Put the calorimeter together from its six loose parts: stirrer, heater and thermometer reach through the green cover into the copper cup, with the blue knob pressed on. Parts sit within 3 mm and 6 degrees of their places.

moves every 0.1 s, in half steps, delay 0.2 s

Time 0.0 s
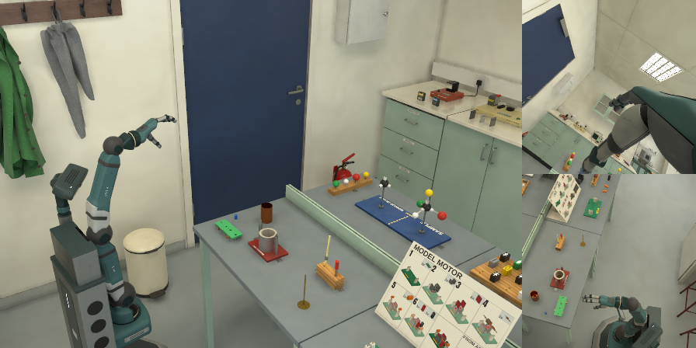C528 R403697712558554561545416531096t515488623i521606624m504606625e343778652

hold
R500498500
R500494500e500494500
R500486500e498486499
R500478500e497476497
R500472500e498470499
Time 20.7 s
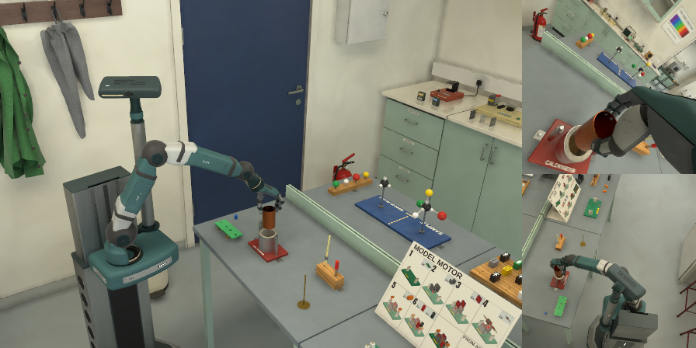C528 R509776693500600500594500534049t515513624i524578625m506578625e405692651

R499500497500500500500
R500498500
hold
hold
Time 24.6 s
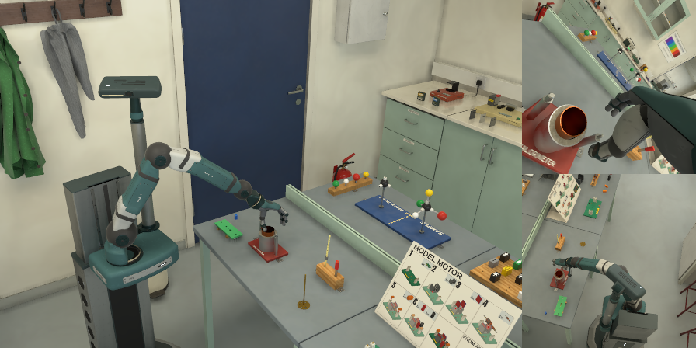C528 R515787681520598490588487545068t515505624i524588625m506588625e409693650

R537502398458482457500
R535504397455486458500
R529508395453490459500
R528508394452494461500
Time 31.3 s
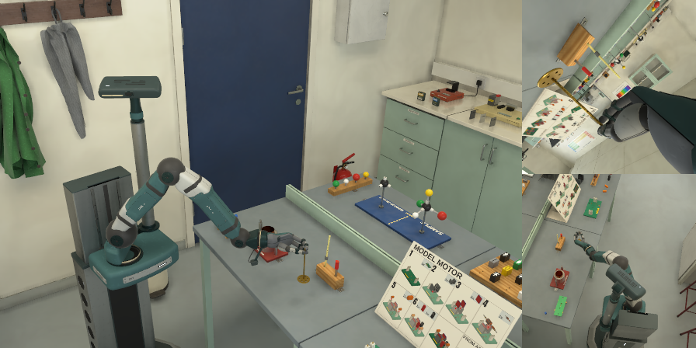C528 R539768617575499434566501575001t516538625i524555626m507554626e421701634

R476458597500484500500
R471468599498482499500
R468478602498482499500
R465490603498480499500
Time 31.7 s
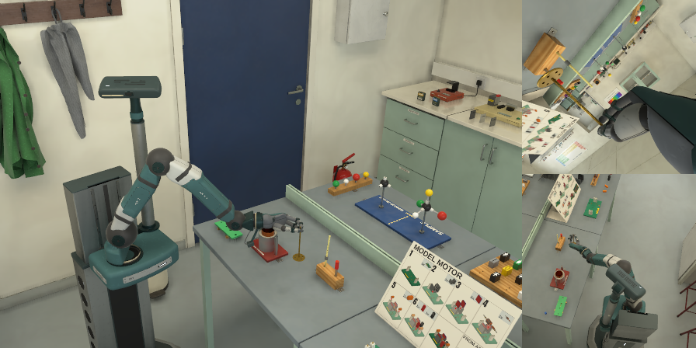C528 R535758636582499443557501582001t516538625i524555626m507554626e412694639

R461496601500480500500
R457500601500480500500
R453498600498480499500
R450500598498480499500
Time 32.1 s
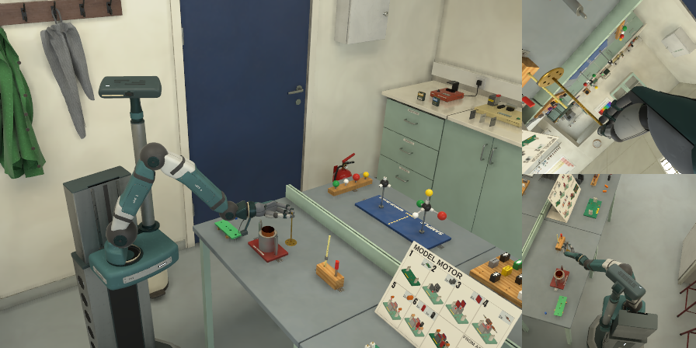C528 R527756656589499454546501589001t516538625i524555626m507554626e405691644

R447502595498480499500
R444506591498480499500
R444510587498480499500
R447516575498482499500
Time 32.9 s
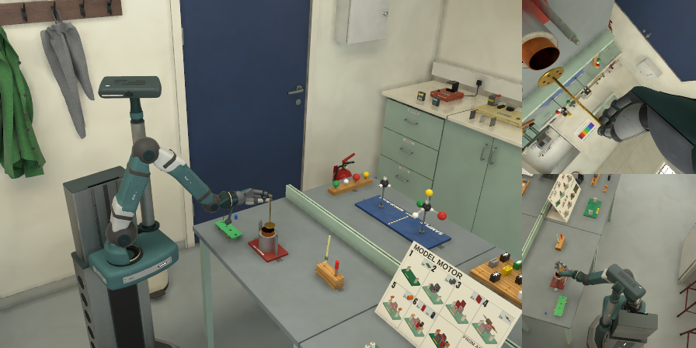C528 R507760690597498477523503597001t516538625i524555626m507554626e397689650

R498506505500498500500
hold
hold
hold
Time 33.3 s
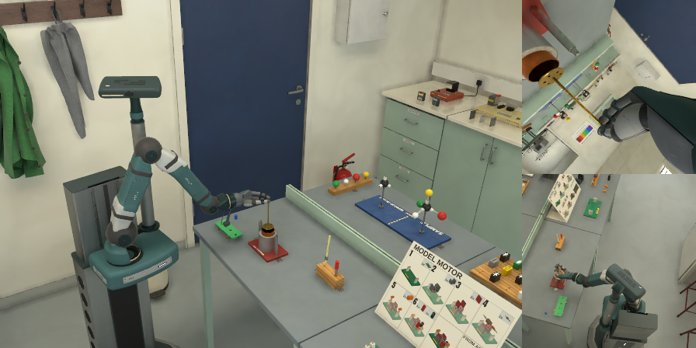C528 R506763692598497479521503598001t516538625i524555626m507554626e399689652

hold
hold
R500506500
R501514498
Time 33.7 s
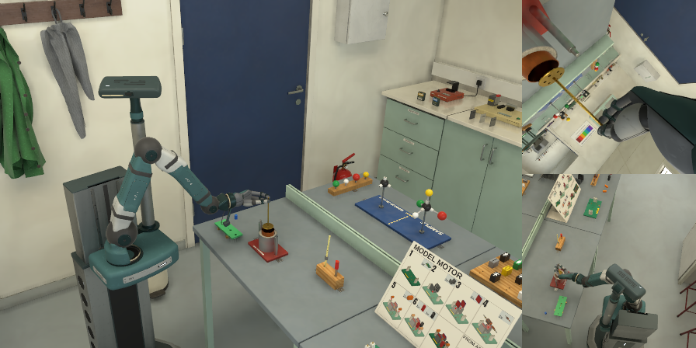C528 R506763692598497479521503598001t516538625i524555626m507554626e399689652

R501518498498500499500
R500520500
R498522499
R498526499
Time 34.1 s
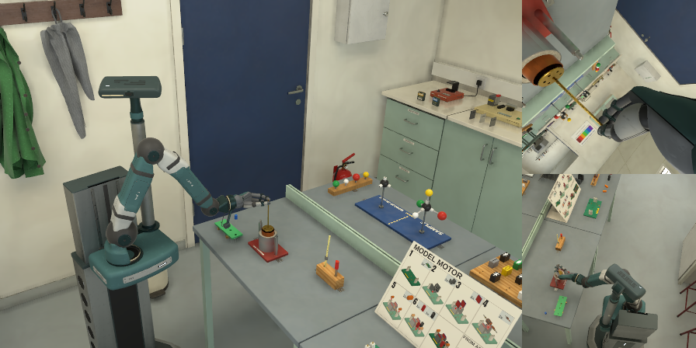C528 R506765692598497479521504598001t516538625i524555626m507554626e401690653

R500536500
R500546500
R500554500
R500554500t501506498m499496498
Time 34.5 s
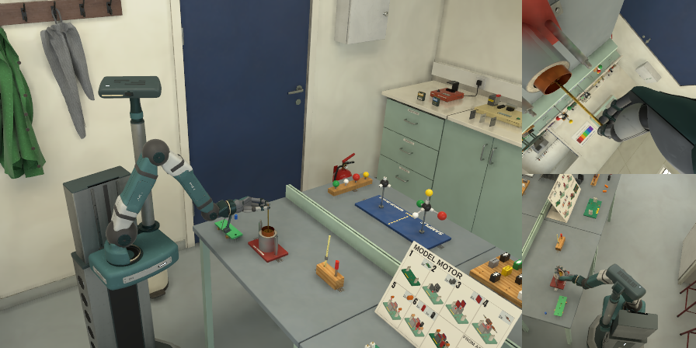C528 R506772692598497479521504598001t516538625i524555626m507554626e405693655

R500550500
R500546500
R498536499
R498522499
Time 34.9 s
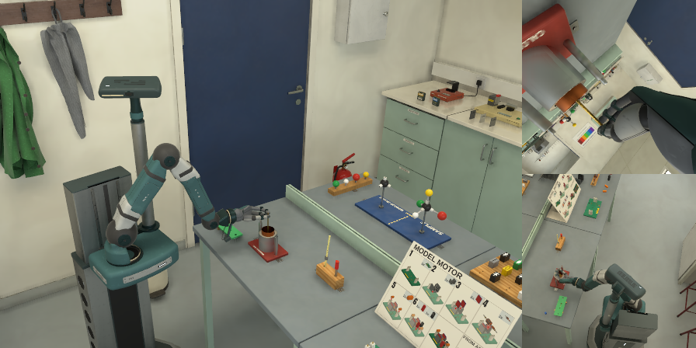C528 R506782692598497479521504598001t516538625i524555626m506554625e413698658

R500508500
hold
hold
hold
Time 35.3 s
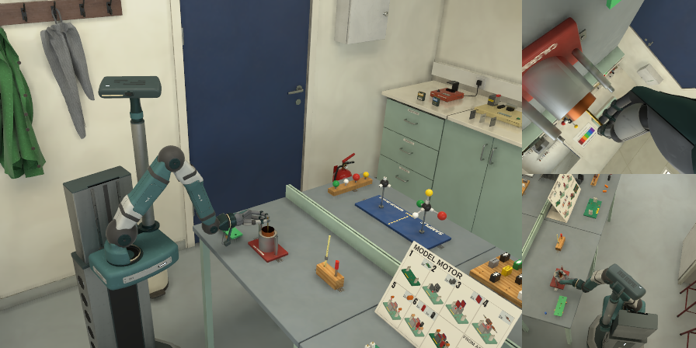C528 R506786692598497479521504598001t516538625i524555626m506554625e417701660

R498500499t500503499i499499499m500498499
Rt499500500i500499500m500499500
Rt500498500i500502500m500502500
Rt500496500i500505500m500505500
Rt500490500i500511500m500512500
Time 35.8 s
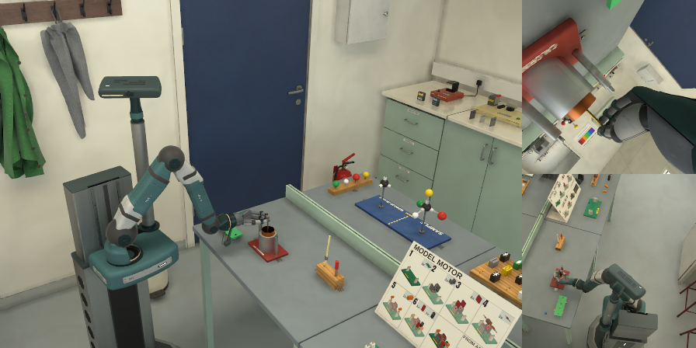C528 R506786692598497479521504598002t516537625i524555626m506554626e417701660

Rt500480499i500519500m500522500
Rt500471499i499523500m500525500
Rt500474500i500526500m500525500
Rt500483500m500517500
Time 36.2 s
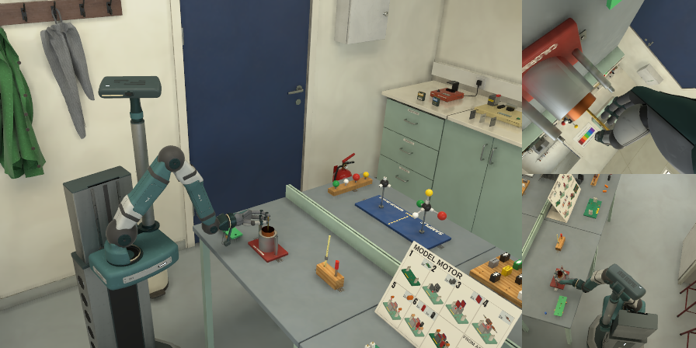C528 R506786692598497479521504598032t516523625i524570626m507571626e417701660

hold
hold
hold
hold
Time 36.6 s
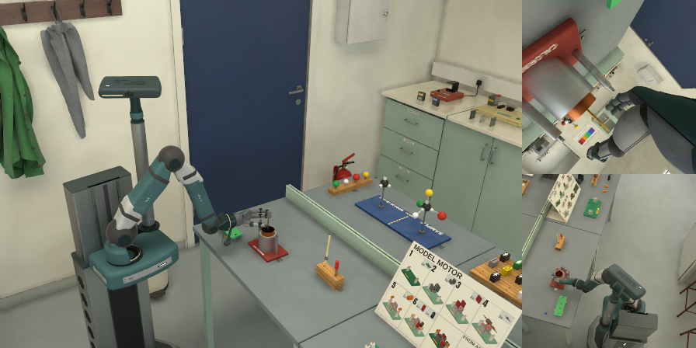C528 R506786692598497479521504598075t516502625i524592626m507592626e417701660

R498500499
R491500500
R480500504500498500500
R468498508497496501500
R459498513493494506500
R463494514486494511500
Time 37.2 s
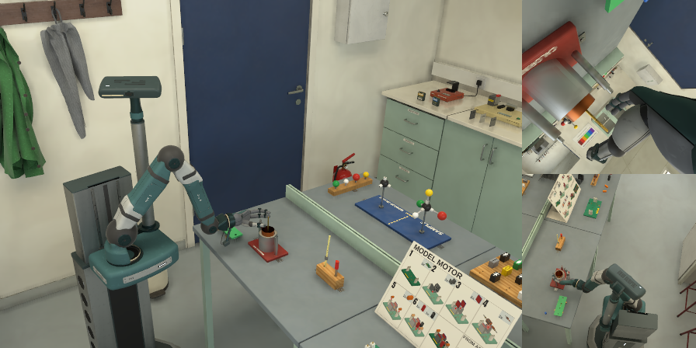C528 R504786692598497480520504598075t516501625i524592626m507592626e417701660

R476490515479494513500
R483488519472492518500
R480488524463490523500
R474488528456486529500
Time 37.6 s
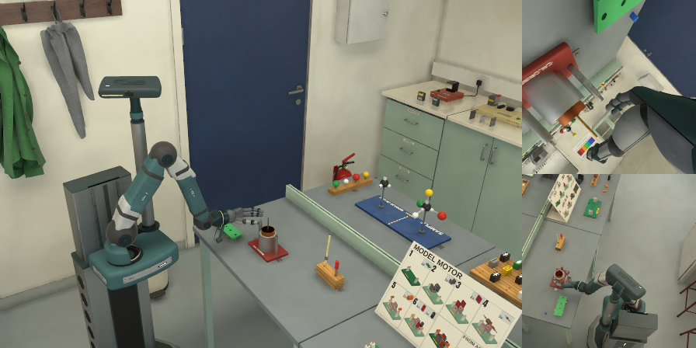C528 R497786695599501484516514598075t516501625i524592626m507592626e410696659

R474490528452482529500
R474490528451480531500
R474492530453478532500
R472492529453476532500
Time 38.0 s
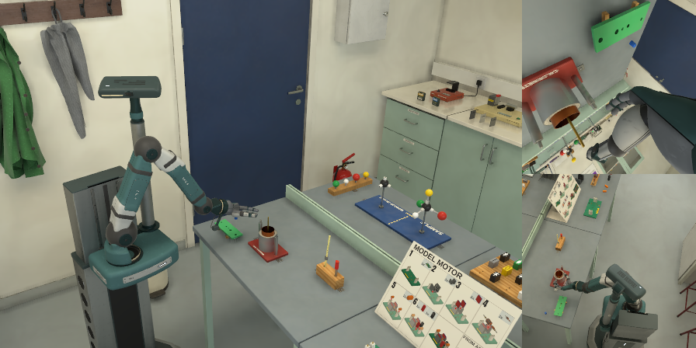C528 R493784700599515491502543590075t516501625i524592626m506592626e397689654

R472494529453474532500
R474496528456474531500
R474496528457472531500
R473496525457470531500
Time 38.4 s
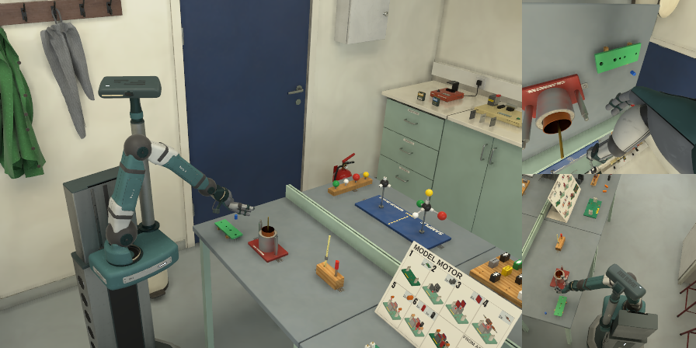C528 R488783706594533499476569569075t516502625i524592626m506592626e390687652

R473496525459468532500
R475498526461468533500
R475498526461468533500
R476500524463466534500
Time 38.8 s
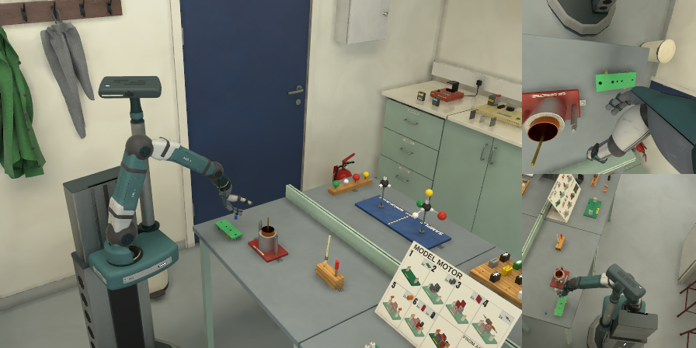C528 R482783712584553506449577538075t516502625i524592626m506592626e392688655

R476500524465466535500
R476504524466466537500
R476512524468466538500
R479522523469466539500
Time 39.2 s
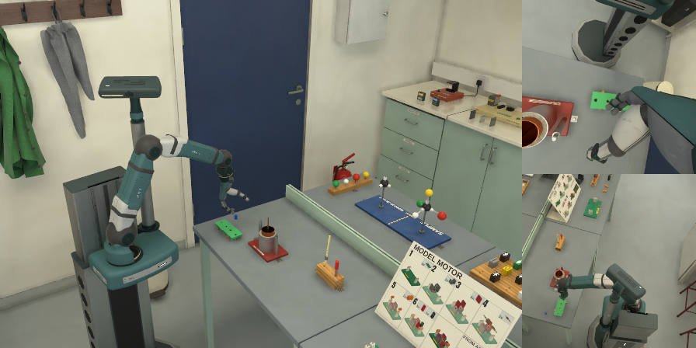C528 R476783717568573508426568504075t516502625i524592626m506592626e398692662

R479530523469466539500
R477542522470466542500
R476558524472466542500
R477570522475470541500
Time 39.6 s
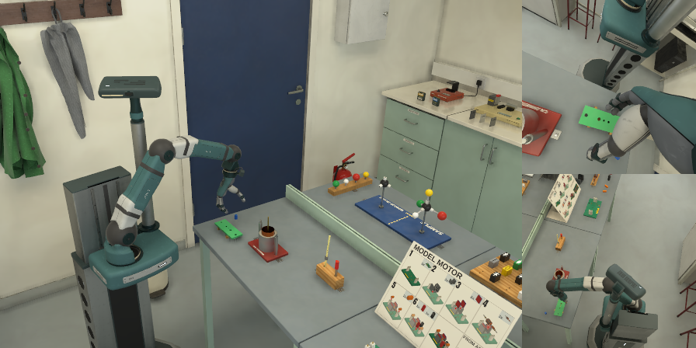C528 R470787721544590503414543471075t516501625i524592626m507592626e408701674

R480580520479474537500
R483574514484480530500
R488556508491486520500
R494532504495494511500
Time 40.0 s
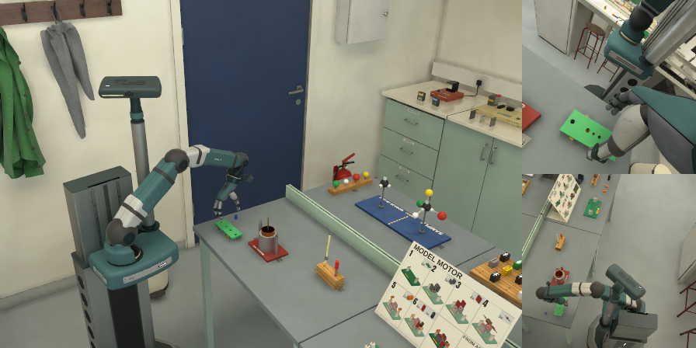C528 R464800726517598493416511447075t516502625i524592626m506592626e418718687

R497512501498498504500
hold
hold
R502518496
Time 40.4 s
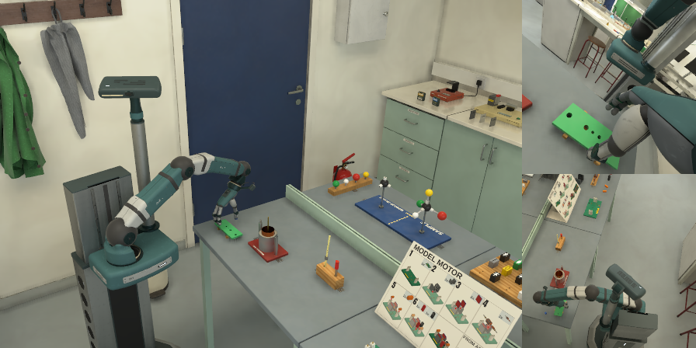C528 R463808727508599488419500442075t516501625i524592626m507592626e421727692

R504536495500502500500
R504546495
R502542495
R502534495
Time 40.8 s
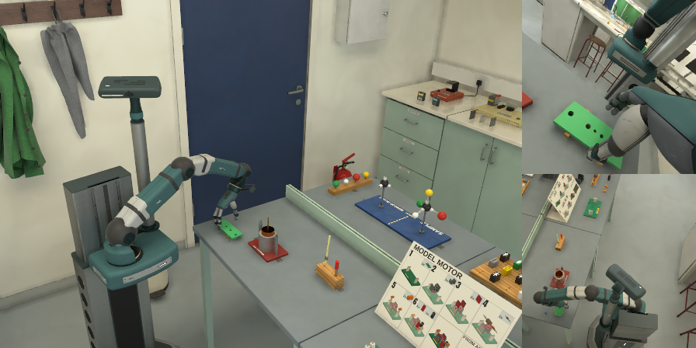C528 R463811726508599489419500442075t516501625i524592626m506592626e422728692

R502526496
hold
R500504500
hold
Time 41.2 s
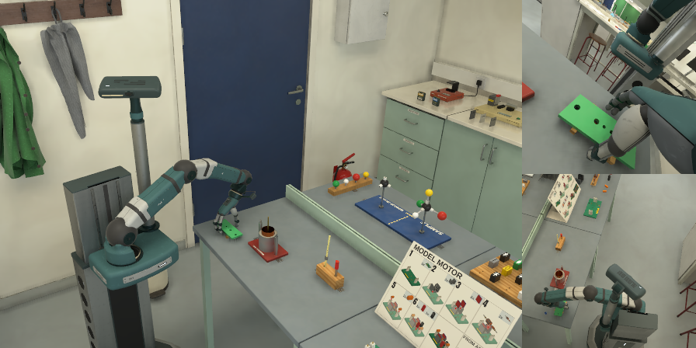C528 R463819725507599489418500442075t516502625i524592626m507592626e423731693

hold
Rt499504500i500496500m500495500
hold
Ri500496500
Rt500503500i500496500m500495500
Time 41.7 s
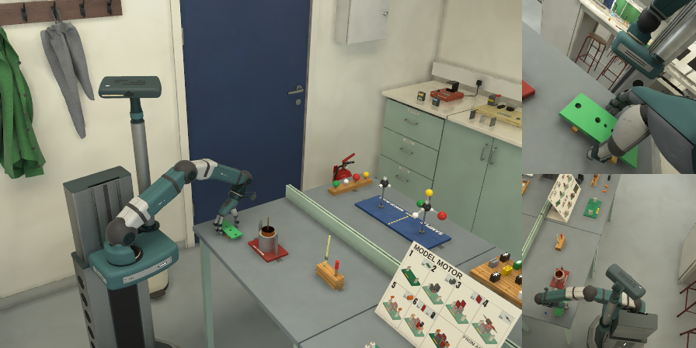C528 R463819725508599489418500442071t515503625i524590626m506590626e424732693

Rt500503500i500496500m500495500
Rt500503500i500496500m500495500
Rt500503500i500495500m500495500
Rt500503500m500495500
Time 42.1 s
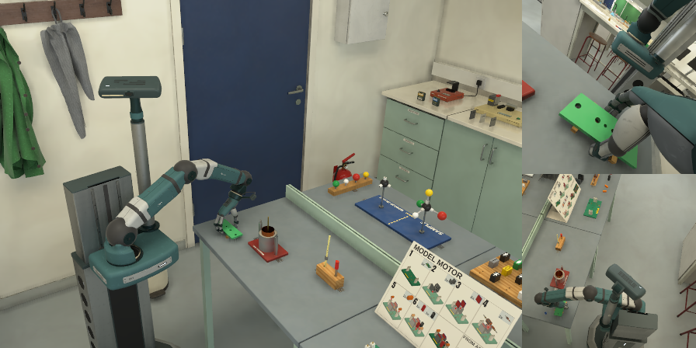C528 R463819725508599489418500442062t515507625i524585626m506584626e424732693

Rt500503500i500495500m500494500
Rt500503500i500495500m500499500
Rt500499500i500495500
Rt500503500i499499500m500497499
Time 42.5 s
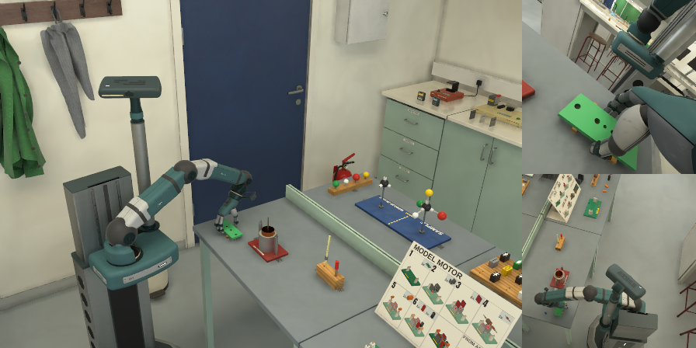C528 R463819725508599489418500442056t515509625i524580626m506579626e424732693

Rt501511499i499496499m500493498
Rt501520498i499493499m500490498
R500488500501502498500t501521498i499491499m500490498
R500468500499504497500t501521497i499489498m500488497
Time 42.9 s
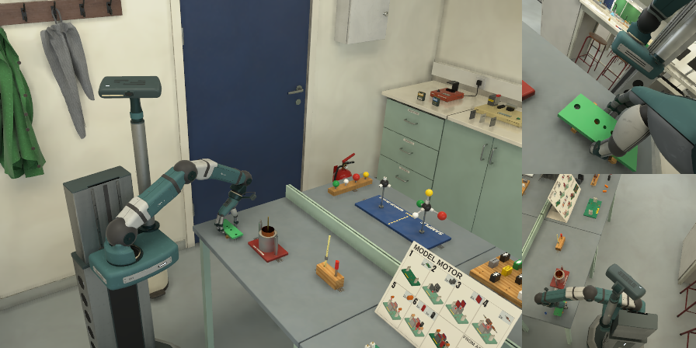C528 R463819725508599489418500442054t515509625i524578625m506578625e424732693

R500440500498510490500
R498412504497524477500
R497392507496538465500
R498380510496546461500
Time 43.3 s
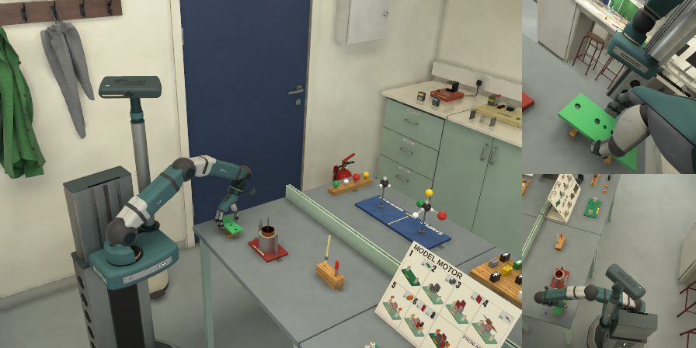C528 R464811726512598487415503447052t515510624i524577625m507577625e422728692

R500378509497550462500
R500380509499552462500
R500392509500554465500
R502406510501554468500
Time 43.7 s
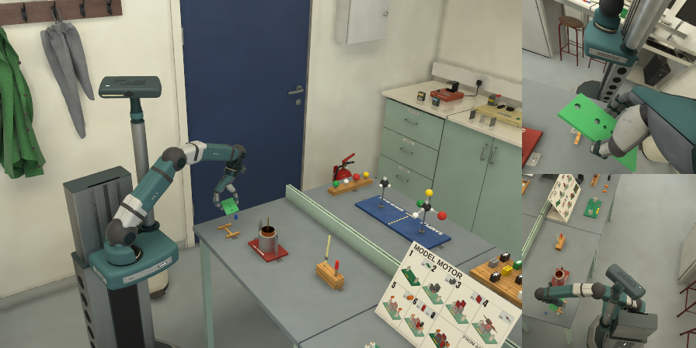C528 R464787727533592478407527476052t515510624i524577625m507577625e415714686

R505424509505556469500
R505438509507556470500
R502450510508558473500
R504460511510558474500
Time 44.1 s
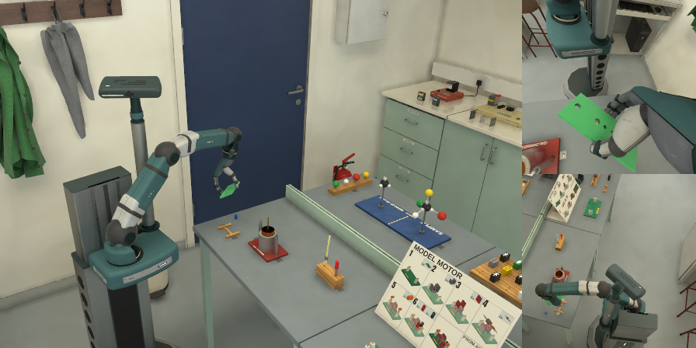C528 R465768729542584465414549513052t515510624i524577625m507577625e409707682

R505470509513560475500
R506478507514560478500
R506486507515560481500
R507494510516558483500
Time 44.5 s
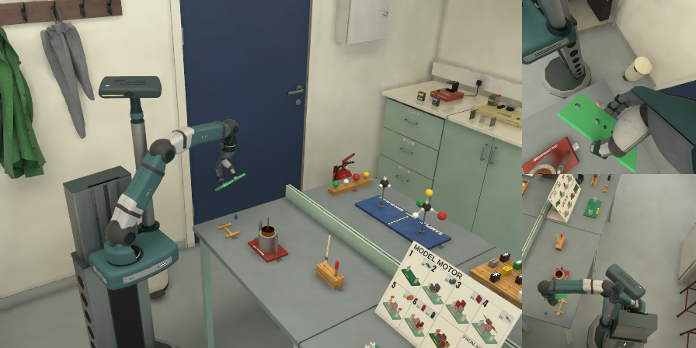C528 R466761730539580454437560549052t515510624i524577625m507577625e406702678

R506498507518558484500
R506496507520560485500
R506496505521560487500
R506498505523558488500
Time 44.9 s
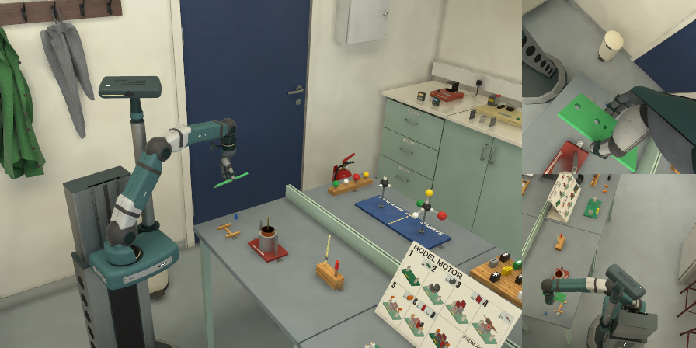C528 R467760732528581449471558576052t515510624i524577625m507577625e403699674

R506498507526558490500
R505496504527558493500
R505496504529558493500
R507498503530558496500
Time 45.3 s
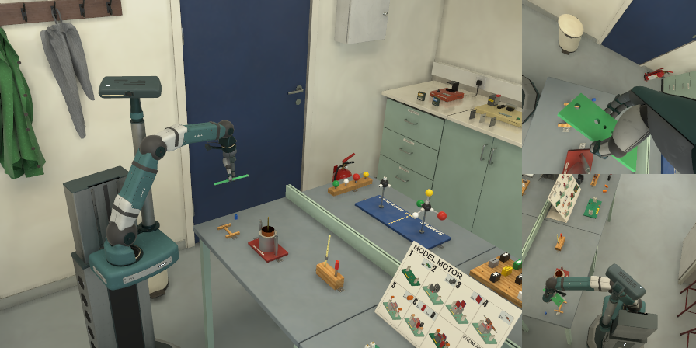C528 R468759733513588454511544589052t515510624i524577625m507577625e400695669

R505498502530556496500
R505498502531554499500
R504498502533554499500t500522497i500491499m499489497
R504500500537554501500
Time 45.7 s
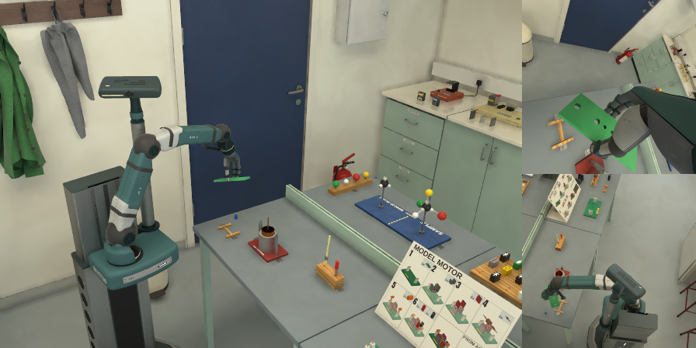C528 R469759735500596471547525584052t515510624i524577625m507577625e395691663

R504502500537550501500
R503504499534546502500
R503506499530536502500
R503508499521524503500
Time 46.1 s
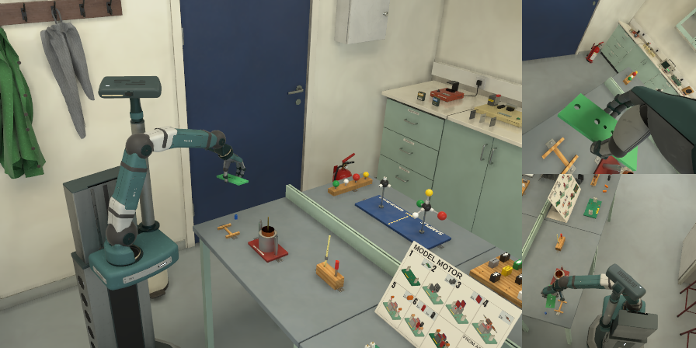C528 R469760736493600497576507565052t514510624i524578625m506577625e390688657

R502508501513514501500
R500504500
Rt502521498
hold
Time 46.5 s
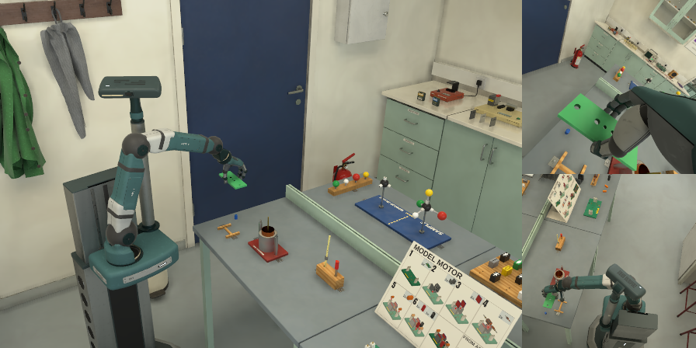C528 R470761737492599512585500552052t514510624i524578625m506577625e388687655

hold
B503500500
B513500500
B526500500
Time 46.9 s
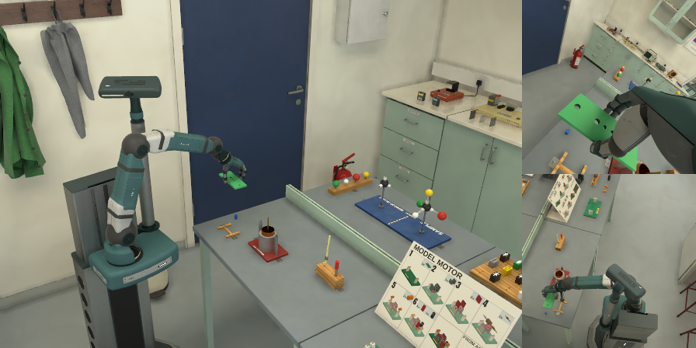C528 R470761736493599512585500553052t515510624i524577625m506577625e388687655

B540500500
B551500500
B559500500
B564500500
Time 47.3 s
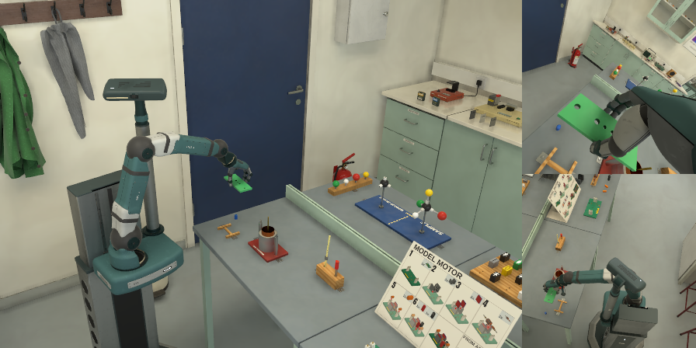C528 R477761728493599512585500553052t515510624i524577625m506577625e394687648

B566500500
B564500500
B558500500
B549500500
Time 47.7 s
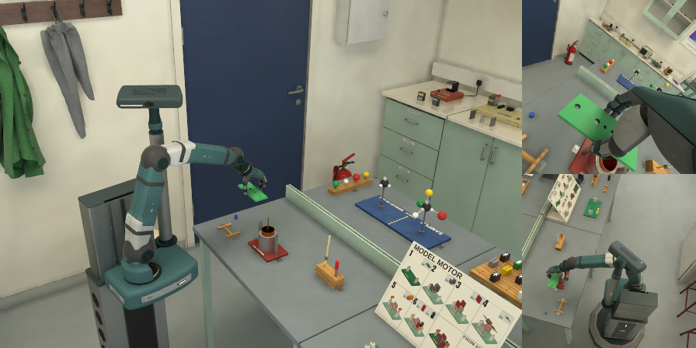C528 R494761708493599512585500553052t515510624i524577625m506577625e410687628

B537500500
B524500500
hold
hold
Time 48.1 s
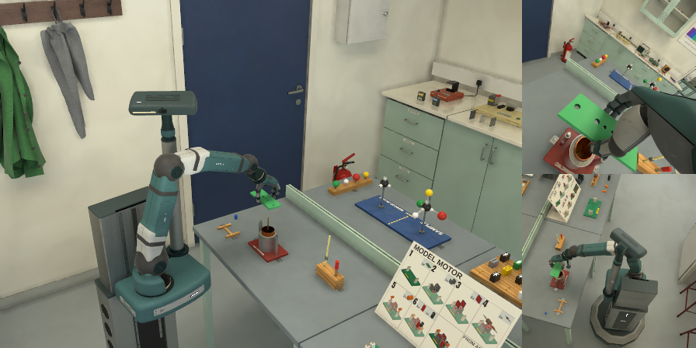C528 R507762694492599512585500553052t515510624i524577625m506577625e424687613

hold
hold
hold
hold
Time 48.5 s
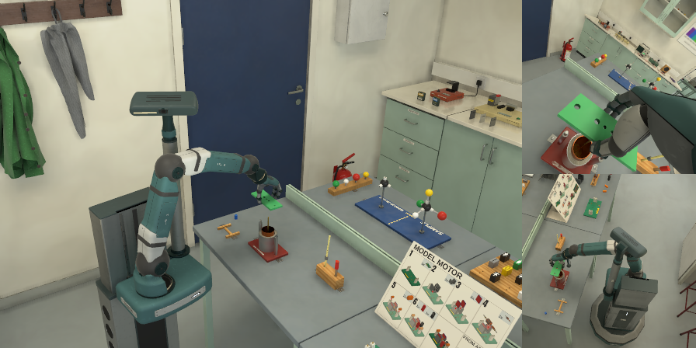C528 R507761693493599512585500553052t515510624i524577625m506577625e426687611

hold
hold
hold
hold
R503520499
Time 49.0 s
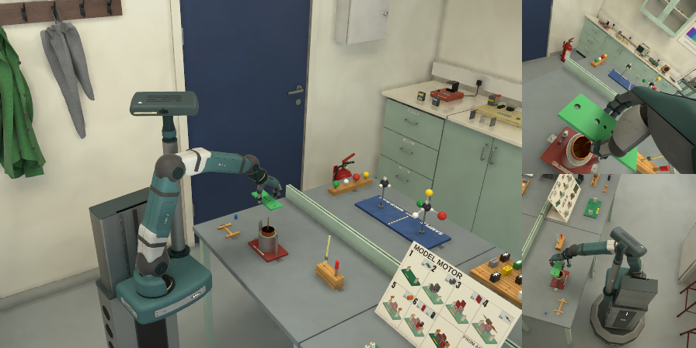C528 R507761693493599512585500553052t515510624i524577625m506577625e426687611

R505542498498500499500
R506560496498498499500
R506566496498498499500
R506558496
